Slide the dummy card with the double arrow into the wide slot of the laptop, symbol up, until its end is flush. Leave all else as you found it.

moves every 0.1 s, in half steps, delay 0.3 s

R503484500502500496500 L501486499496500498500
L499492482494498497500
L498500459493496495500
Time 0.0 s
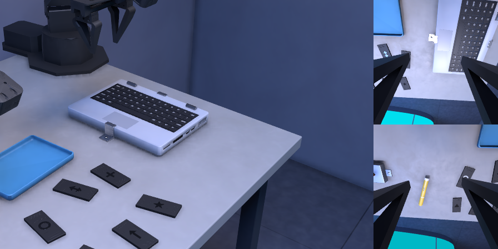C531 R425617414499600500545501589066 L466609502500600501546499589066

L492514429490494492500
L485528409491494490500
L479538400489492488500
L478544398489492488500
L479546400488492487500
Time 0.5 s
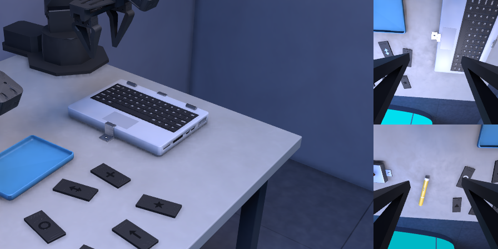C531 R425617414499600500545501589066 L465611496501600500543499590066

L482548400488492487500
L482552403488492487500
L481554404489492488500
L482556406489492488500
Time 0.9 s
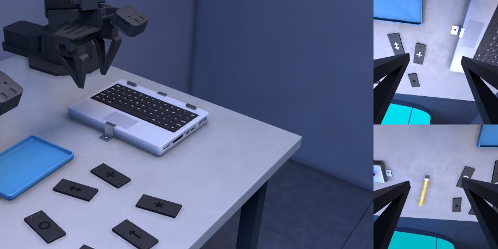C531 R425617414499600500545501589066 L461622479508600497537500593066

L483560407491492487500
L484558414491492487500
L484554426489494488500
L486542437491494490500
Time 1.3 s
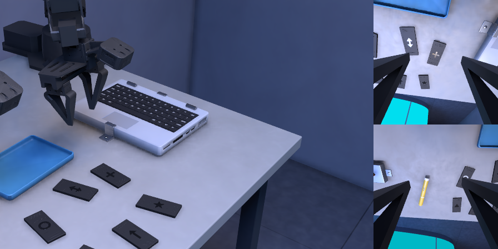C531 R425617414499600500545501589066 L458633467513599495533501595066

L491530449490496492500
L496514463
L500500476
hold
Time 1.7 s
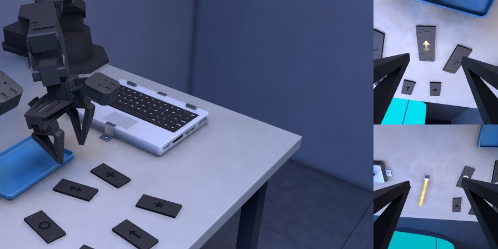C531 R425617414499600500545501589066 L456644456519598493528501596066

hold
L503484489494500497482
L509502492
L514522495
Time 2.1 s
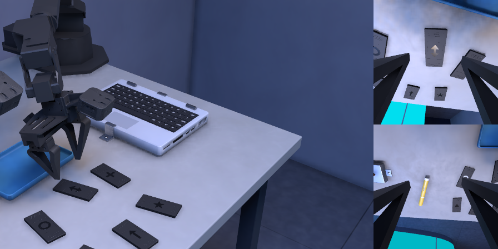C531 R425617414499600500545501589066 L455647454520598493528501596066

L517536495
L519544497496498498500
L519536497
L516526497
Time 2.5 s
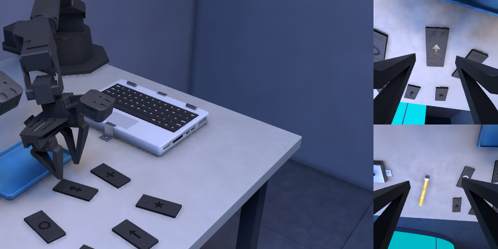C531 R425617414499600500545501589066 L456651453521597492529502596048

L512516495
L509506495
L507500496
L507498496496500498475
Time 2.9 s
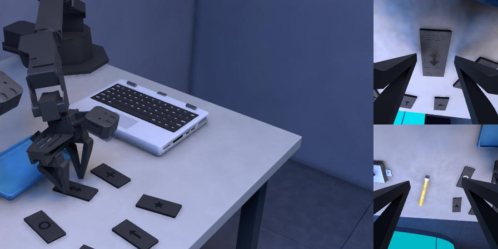C531 R425617414499600500545501589066 L458657453521597491528503596048

hold
hold
hold
hold
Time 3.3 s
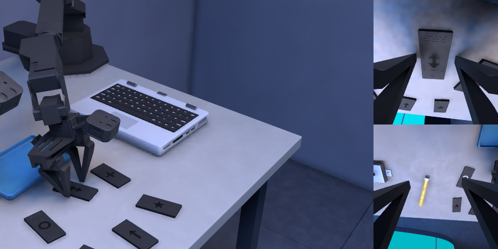C531 R425617414499600500545501589066 L458657454522597492528502596041

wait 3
L507464499494502500500
L517432501493512498500
L529414506492544497500
L543400509489574494500
